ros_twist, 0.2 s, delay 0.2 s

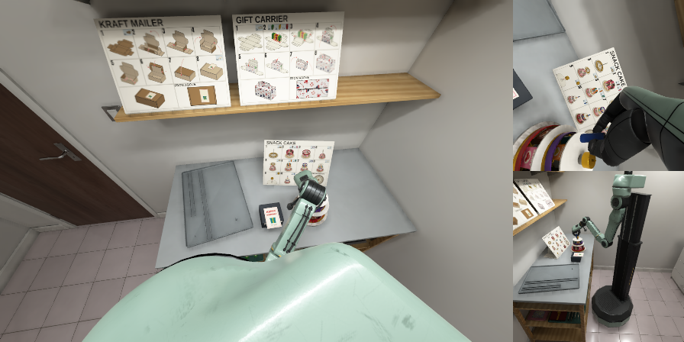R 242 -526 1055, -22 -41 -89, 88 -47 1, 1, tips 19 42 148, 22 71 150, 8 54 75, -13 52 68. Base. Head -43 52. Camera 85 -51 1761, 45 -42 -79, -68 -73 0

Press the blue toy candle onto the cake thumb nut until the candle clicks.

twist: {linear: {x: -0.067, y: -0.118, z: -0.005}, angular: {x: 0.00, y: 0.00, z: 0.00}}
gripper: {position: 0.000}
thumb: {thumb_x: 0.005, thumb_y: 0.002, thumb_z: -0.003}
index: {index_x: 0.000, index_y: 0.000, index_z: 0.000}
middle: {middle_x: 0.000, middle_y: 0.000, middle_z: 0.000}
ring: {ring_x: 0.000, ring_y: 0.000, ring_z: 0.000}
cmd_vel: {linear: {x: 0.000, y: 0.000}, angular: {z: 0.00}}
head: {pan: 0.00, tilt: 0.00}
